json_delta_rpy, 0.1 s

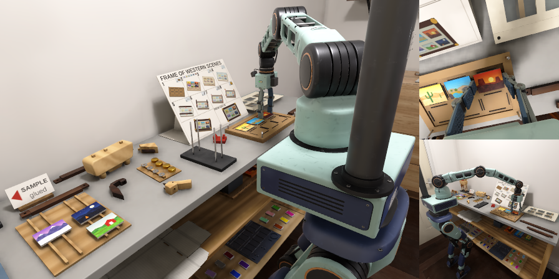R 487 -513 38, 0 0 -100, 1 -100 0, 71. Base. Camera -164 573 477, 62 -66 -41, -75 -66 -6

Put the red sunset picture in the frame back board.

{"arm": {"position": {"x": 0.1, "y": -0.2, "z": -0.5}, "grip": 0.59}}
